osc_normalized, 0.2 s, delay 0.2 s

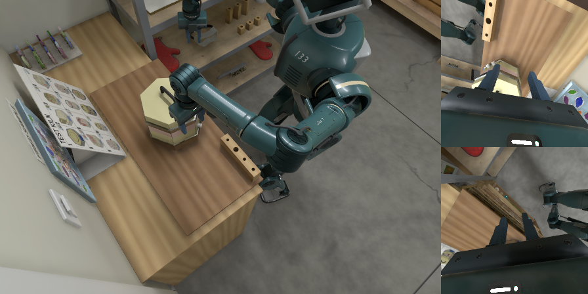R 399 -323 992, 0 0 -100, -99 14 0, 32. L 480 154 1104, -2 -1 -100, 86 51 -2, 60. Base. Camera 509 635 1872, -11 -44 -89, -98 21 2

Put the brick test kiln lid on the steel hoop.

[0.000, 0.000, 0.000, 0.000, 0.000, 0.000, 0.43, -0.001, 0.002, 0.000, 0.000, 0.000, 0.000, -0.09, 0.000, 0.000, 0.000]
